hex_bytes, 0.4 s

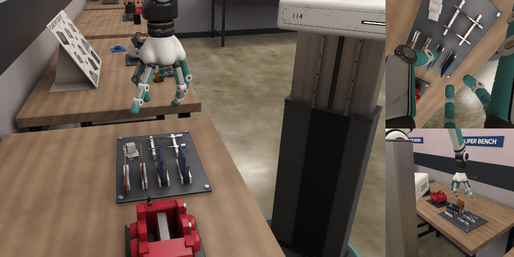R -71 313 784, 1 100 0, 98 0 -18, 59, tips 0 -45 147, 113 -37 129, 20 27 147, -20 27 147, -113 -37 129. Base. Camera 499, -1 45 89, 100 1 0

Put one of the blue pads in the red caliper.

73A7EF9AA7FE7FB66FD508008B57FE8008008007AF79C80285179C802800800800800800800
